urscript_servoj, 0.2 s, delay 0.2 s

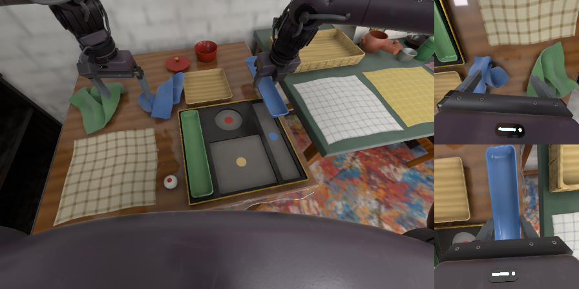R joints 118 35 -117 95 -65 9 -42, 588 -160 773, 31 6 -95, 20 -98 0, 57. L joints 133 41 -131 97 -76 29 138, 506 266 802, 0 0 -100, 0 100 0, 110. Torso joints 475. Base. Head 0 60. Camera 122 0 1169, 50 0 -87, 0 -100 0
servoj([2.0659, 0.6117, -2.0475, 1.6532, -1.1329, 0.1486, -0.7279]) # right
rq_move(123) # right
servoj([2.3219, 0.7236, -2.2878, 1.6937, -1.3350, 0.5119, 2.4025]) # left
rq_move(0) # left
set_torso([0.475])
set_base([0.000, 0.000, 0.0000])
set_head([-0.0003, 1.0458])

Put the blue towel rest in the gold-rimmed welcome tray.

servoj([2.1396, 0.7629, -2.0377, 1.9599, -1.1780, 0.0910, -0.5950]) # right
rq_move(137) # right
servoj([2.3222, 0.7226, -2.2878, 1.6930, -1.3355, 0.5120, 2.4025]) # left
set_base([0.000, 0.000, -0.0001])
